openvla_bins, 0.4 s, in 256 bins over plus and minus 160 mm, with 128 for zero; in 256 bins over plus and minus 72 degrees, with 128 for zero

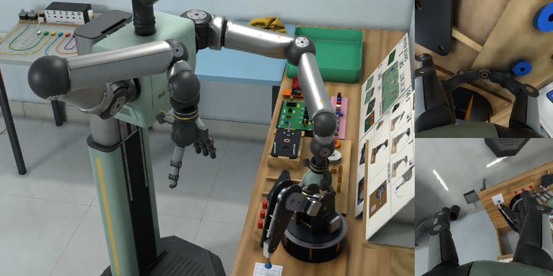R -44 71 1567, 4 82 57, 54 -50 68, 126, tips 0 -75 145, 23 74 147, 0 74 147, -23 74 147. L 348 220 2010, -2 84 55, 97 -11 20, 14, tips 0 18 129, 23 -93 137, 0 -14 130, -23 -93 137. Camera 1353, -4 -82 -57

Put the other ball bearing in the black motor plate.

128 128 128 128 128 128 255 128 128 128 128 128 128 128 128 128 128 128 128 128 117 120 128 128 128 0 128 128 128 128 130 130 128 128 128 128 135 132
